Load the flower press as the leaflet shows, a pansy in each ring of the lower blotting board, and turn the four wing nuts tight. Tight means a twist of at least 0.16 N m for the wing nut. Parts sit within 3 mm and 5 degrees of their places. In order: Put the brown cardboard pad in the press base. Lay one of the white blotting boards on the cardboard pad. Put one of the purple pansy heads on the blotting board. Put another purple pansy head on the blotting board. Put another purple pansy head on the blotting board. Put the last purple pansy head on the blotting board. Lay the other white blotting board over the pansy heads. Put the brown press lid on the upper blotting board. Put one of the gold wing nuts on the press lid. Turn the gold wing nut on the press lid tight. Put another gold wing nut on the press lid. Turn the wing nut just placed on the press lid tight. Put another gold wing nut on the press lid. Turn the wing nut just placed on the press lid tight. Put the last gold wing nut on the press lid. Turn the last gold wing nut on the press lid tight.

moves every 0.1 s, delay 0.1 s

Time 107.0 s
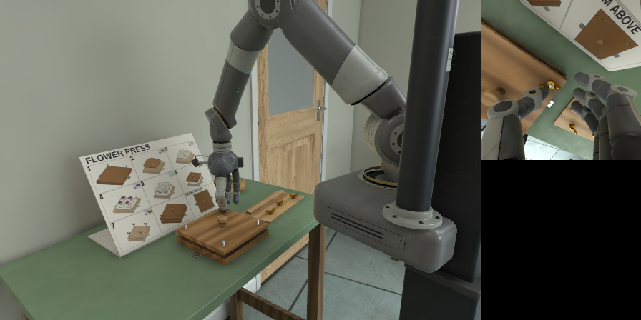C516 R486606491500600500515500599045t500464676i530533678m500533678r470532678e523466433

R507482498500503500500
R517481505500506500500t500499500
R527485513500510500500t500504499
R537495519500514500500t500506499e509494505
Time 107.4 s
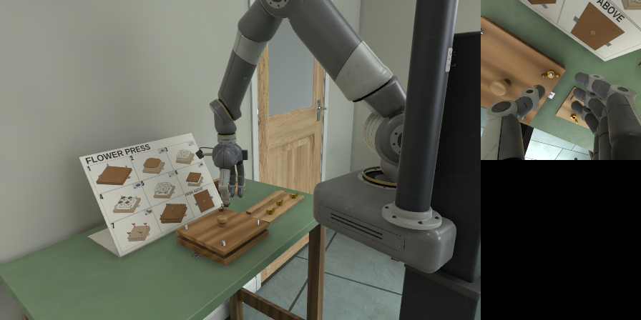C516 R493598493500600500523500597050t500460677i530533678m500533678r470532678e530460432

R543503523500517500500t500505499
R546508524500518500500
R547509524500518500500
R546511523500517499500
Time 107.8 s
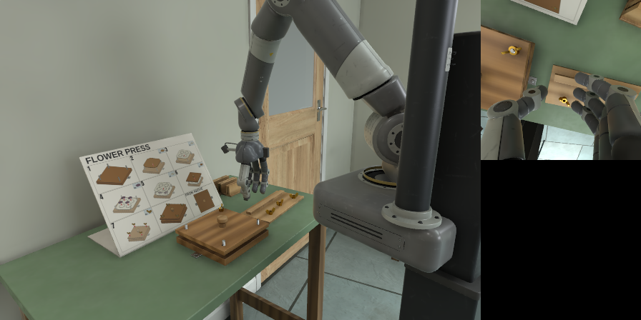C516 R513601504499600500549500587046t500464676i530533678m500533678r470532678e532460439

R544512522500517499500
R540512520500515500500
R533510517500513500500
R523507512500509500500
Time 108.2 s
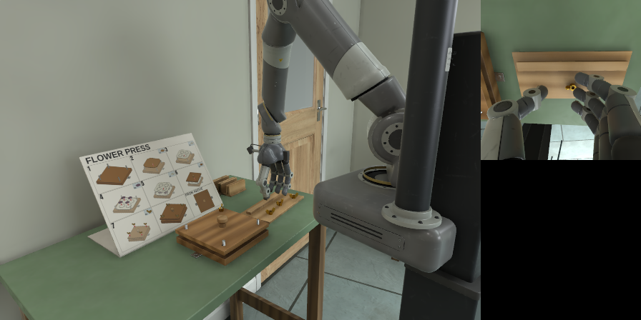C516 R530606513500600499568501574046t500464676i530533678m500533678r470532678e533462448

R514504507501505500500
hold
R502500500500501499500
hold
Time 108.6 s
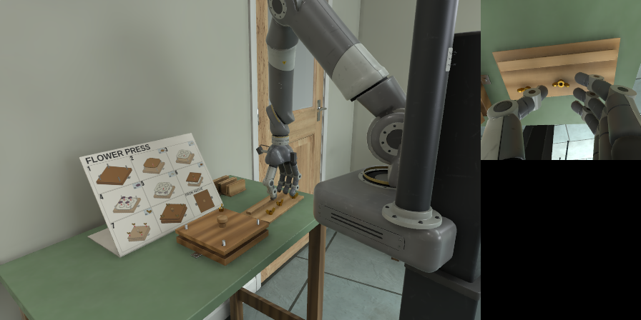C516 R534607515500600500571500570046t500464676i530533678m500533678r470532678e534463451

hold
R500504501
R499509501500499500500
R499513501
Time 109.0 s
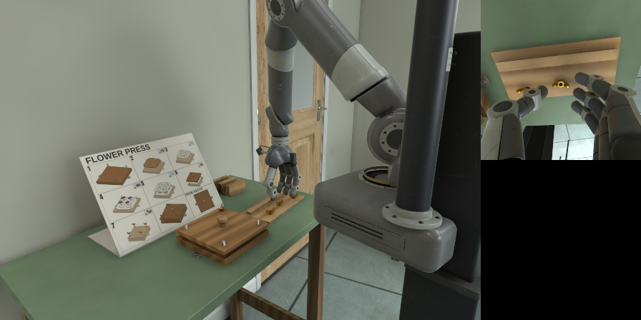C516 R534609515500600500571500570046t500464676i530533678m500533678r470532678e532464452

R500515500
R500513500
R500510500
R500505500
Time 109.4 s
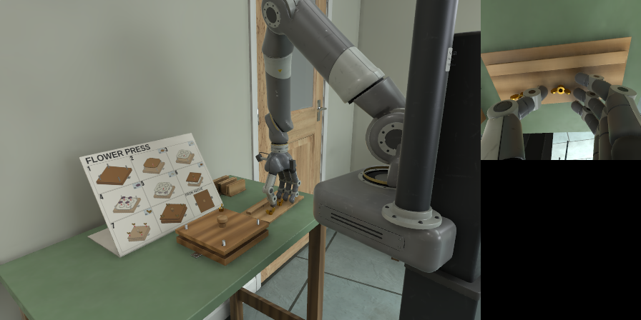C516 R534615515500600500571500571046t500464676i530533678m500533678r470532678e530467455

hold
R500500500
hold
Rt500505500i500496500m500496500r500496500
Rm500495500r500495500
Rt500505500i500496500m500495500
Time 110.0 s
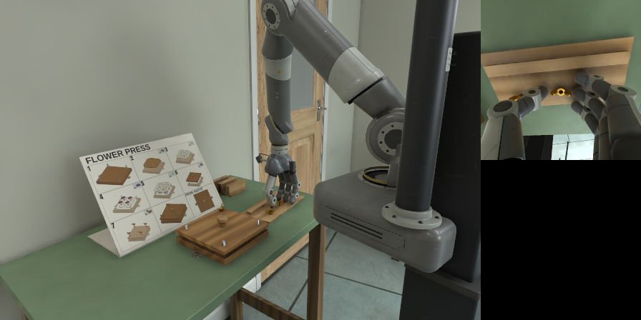C516 R533615515500600500571500570042t500466676i530531678m500532678r470531678e530467456

Rt500505500i500496500m500495500r500496500
Rt500503499i500499500m500498500r500499500
Rt500505498i500498499m500497499r500498499
Rt500507497i500498499m500496498r500498499
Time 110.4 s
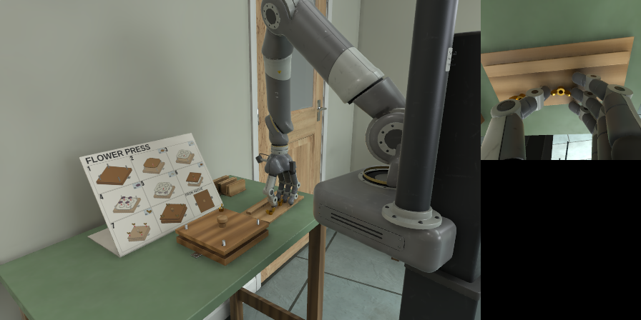C516 R533615515500600500571500570036t500469676i530527678m500529678r470527678e530467455

Rt500507498
Ri500498500m500494499r500498500
Rm500493499
hold
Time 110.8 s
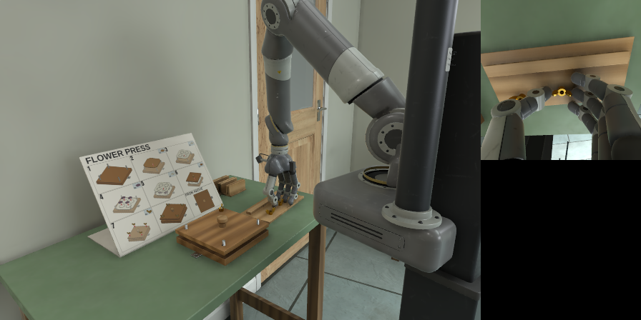C516 R533615515500600500571500570034t500472675i530525677m500530678r470525677e530467456

R500499500i500499500m500492498r500499500
R500494500
R499488499r500499500
R494480495500499501500
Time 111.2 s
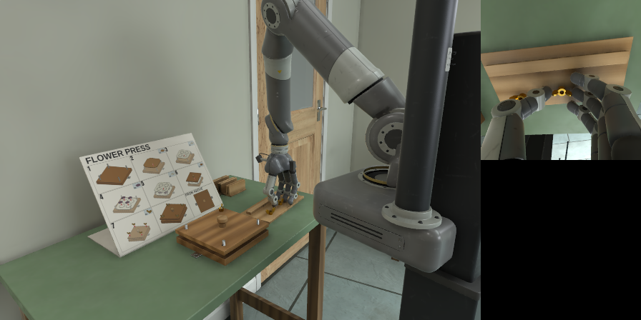C516 R533614515500600500571500570034t500472675i530524677m500530678r470524677e531466454

R487476490500496500500
R475481482500493500500e499490472
R464489474500491500500e494494471
R459492470500489499500e495495472
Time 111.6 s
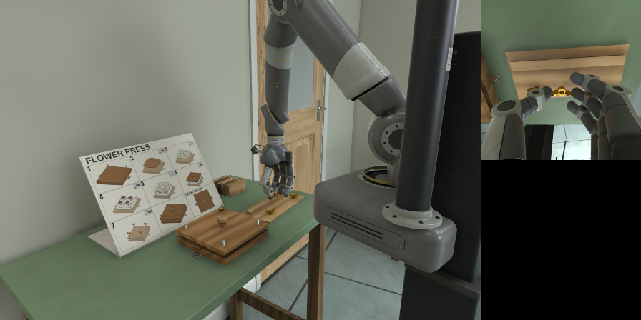C516 R525605509499600500565500576034t500472675i530524677m500530678r470523677e532461442

R459492470500489499500e496495474
R459492470500489500500e497497476
R459493470499489500500e497498478
R459494470499489500500e496500480
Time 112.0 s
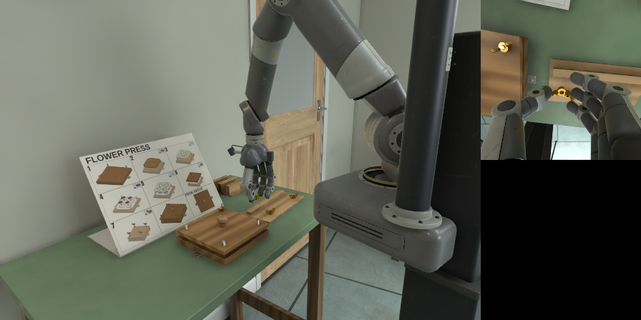C516 R507601495500600501551499586034t500472675i530524677m500530678r470523677e531459431

R459494471500489500500e495501481
R459495470500489500500e494502482
R459496470499489501500e493504484
R459498470499489501500e491505485
